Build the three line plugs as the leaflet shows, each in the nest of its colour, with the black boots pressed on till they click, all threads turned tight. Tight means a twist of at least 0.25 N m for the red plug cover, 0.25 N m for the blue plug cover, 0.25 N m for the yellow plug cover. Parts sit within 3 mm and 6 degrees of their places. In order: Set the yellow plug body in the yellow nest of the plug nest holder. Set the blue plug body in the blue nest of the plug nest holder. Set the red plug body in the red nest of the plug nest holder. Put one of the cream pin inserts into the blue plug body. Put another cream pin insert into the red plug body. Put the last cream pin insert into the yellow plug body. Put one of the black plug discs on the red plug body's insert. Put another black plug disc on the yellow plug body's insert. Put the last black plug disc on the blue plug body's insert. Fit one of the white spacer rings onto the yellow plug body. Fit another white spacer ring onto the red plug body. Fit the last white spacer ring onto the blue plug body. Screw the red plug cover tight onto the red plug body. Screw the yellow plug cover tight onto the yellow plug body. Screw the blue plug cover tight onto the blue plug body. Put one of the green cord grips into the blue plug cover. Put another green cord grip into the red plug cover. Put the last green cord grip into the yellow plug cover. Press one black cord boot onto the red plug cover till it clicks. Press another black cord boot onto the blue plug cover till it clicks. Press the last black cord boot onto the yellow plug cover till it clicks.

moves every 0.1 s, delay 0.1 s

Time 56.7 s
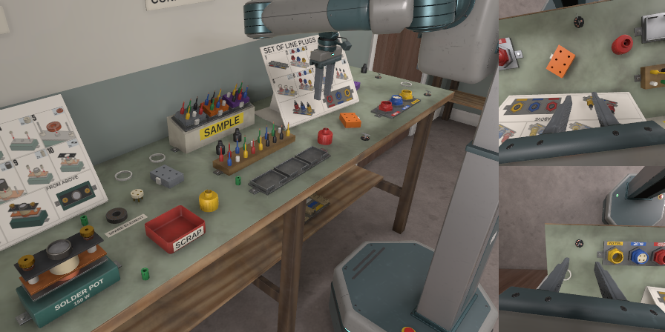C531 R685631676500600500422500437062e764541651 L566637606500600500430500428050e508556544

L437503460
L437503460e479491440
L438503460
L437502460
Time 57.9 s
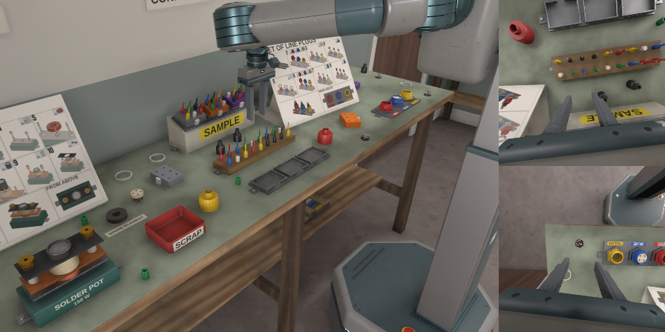C531 R685631676500600500422500437062e764541651 L507640570500600500430500428050e494549487

L449502446e507496452
L451502444e508495455
L453503443e510496455
L454503442e510495460
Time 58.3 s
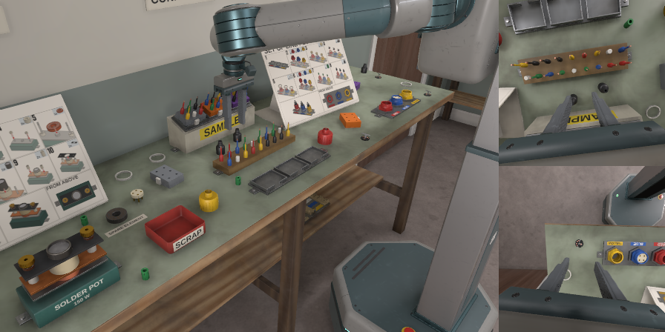C531 R685631676500600500422500437062e764541651 L487641552500600500430500428050e496547471

L455502442
L455502441
L455502441
L455502441
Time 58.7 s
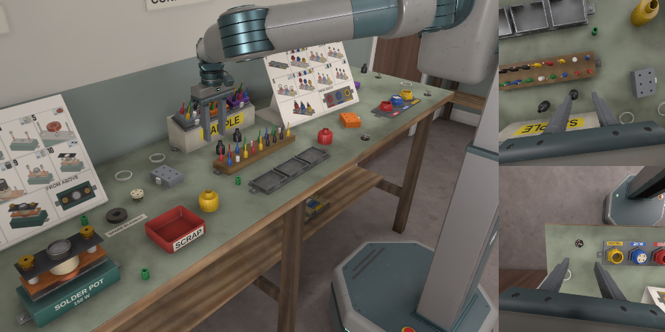C531 R685631676500600500422500437062e764541651 L472642533500600500430500428050e500546458

L455502442
L455502442
L455502442e507498485
L455502442e504498491
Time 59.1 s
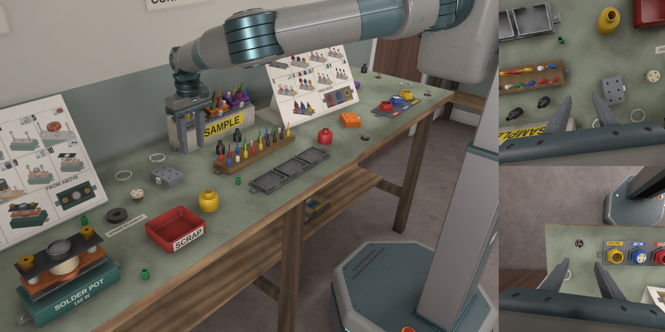C531 R685631676500600500422500437062e764541651 L459643517500600500430500428050e503546449

L455502442
L455502441
L455502442
L457502445
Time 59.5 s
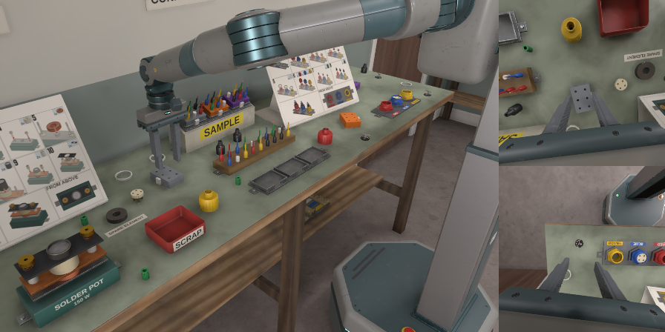C531 R685631676500600500422500437062e764541651 L444644498501600500430500428050e504546447

L461502450
L470501461
L480500472
L489499484
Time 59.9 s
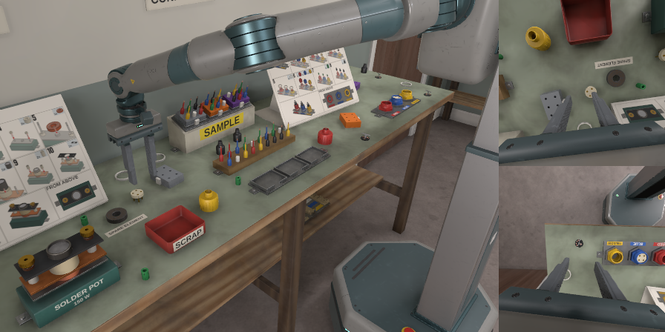C531 R685631676500600500422500437062e764541651 L429645480501600500430501428050e503548450

hold
hold
hold
hold
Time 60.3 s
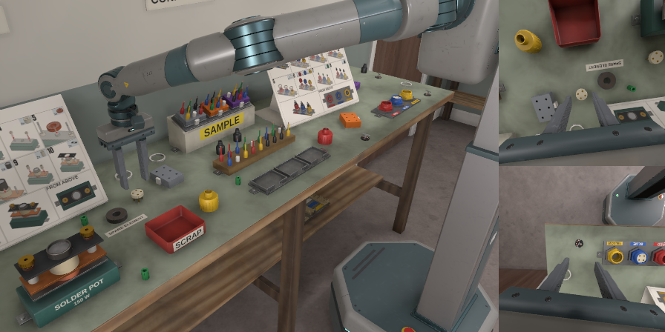C531 R685631676500600500422500437062e764541651 L426645476500600500430500428050e503549451

hold
hold
L501499501
L502499501
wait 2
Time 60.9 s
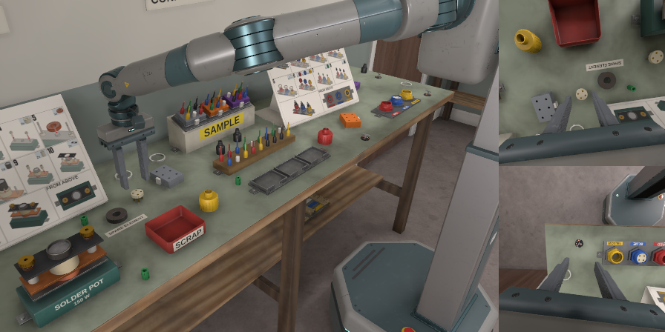C531 R685631676500600500422500437062e764541651 L426646476500600500430500428050e503549451

hold
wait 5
L501504500
L500509500
L500516500
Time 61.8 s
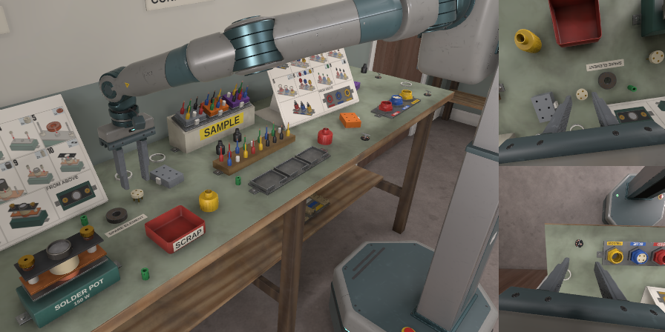C531 R685631676500600500422500437062e764541651 L426646476500600500430500428050e503549451

L500520501e496509513
L500519501
L501514500
L501508499
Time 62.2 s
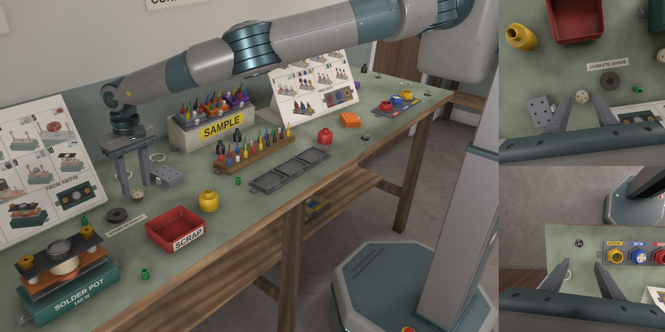C531 R685631676500600500422500437062e763541651 L426652476500600500430500428050e502552454

hold
hold
L501499500
L501499500500500500479
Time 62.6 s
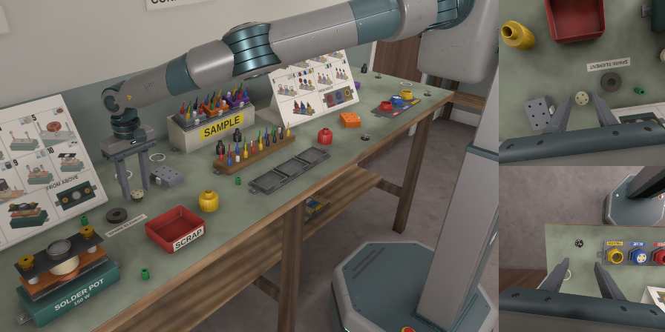C531 R685631676500600500422500437062e763541651 L426654476500600500430500428050e502553455

hold
hold
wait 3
L501493500
L501484500
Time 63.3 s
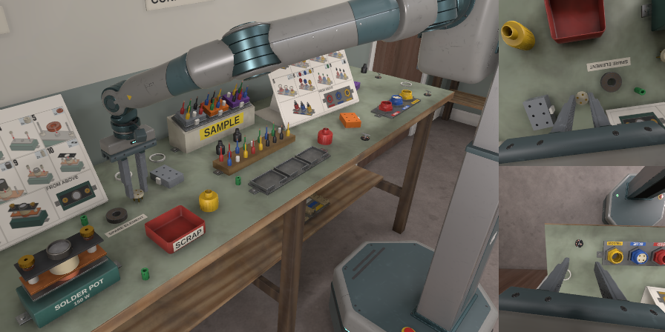C531 R685631676500600500422500437062e763541651 L426654476500600500430500428032e502553455

L503470500
L508460502
L524463508501501500500
L542473515501502500500
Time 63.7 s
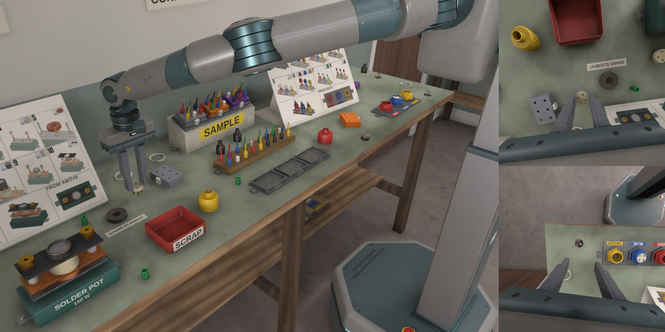C531 R685631676500600500422500437062e763541651 L427647477500600500430500428032e503549451

L557485521501503499500
L565492525501503499500
L568496526500503499500
L570498526500503499500
